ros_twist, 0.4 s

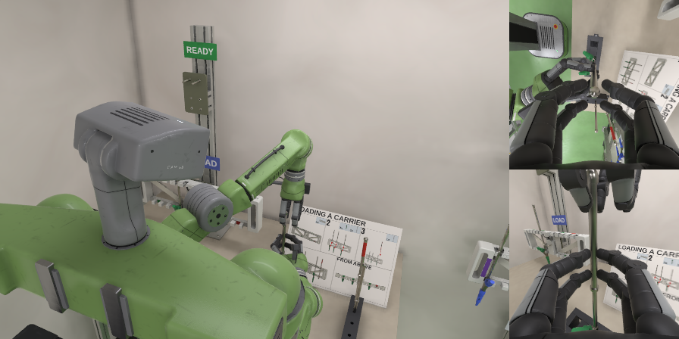R 597 -89 322, 86 51 0, 51 -86 0, 5, tips 19 -11 146, 18 10 146, -18 10 146, -18 -11 146. L 605 -105 410, 0 0 -100, 100 9 0, 20, tips 19 18 146, 18 -18 147, -18 -17 146, -18 18 147. Base. Camera -293 -333 1056, 83 33 -46, 38 -93 2

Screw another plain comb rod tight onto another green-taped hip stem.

right_twist: {linear: {x: 0.000, y: 0.000, z: 0.000}, angular: {x: 0.00, y: 0.00, z: 0.00}}
right_gripper: {position: 0.000}
right_thumb: {thumb_x: 0.000, thumb_y: 0.000, thumb_z: 0.000}
right_index: {index_x: 0.000, index_y: 0.000, index_z: 0.000}
right_middle: {middle_x: 0.000, middle_y: 0.000, middle_z: 0.000}
right_ring: {ring_x: 0.000, ring_y: 0.000, ring_z: 0.000}
left_twist: {linear: {x: 0.030, y: 0.022, z: 0.000}, angular: {x: 0.01, y: 0.02, z: 2.13}}
left_gripper: {position: 0.020}
left_thumb: {thumb_x: 0.000, thumb_y: 0.000, thumb_z: 0.000}
left_index: {index_x: 0.000, index_y: 0.000, index_z: 0.000}
left_middle: {middle_x: 0.000, middle_y: 0.000, middle_z: 0.000}
left_ring: {ring_x: 0.000, ring_y: 0.000, ring_z: 0.000}
cmd_vel: {linear: {x: 0.000, y: 0.000}, angular: {z: 0.000}}
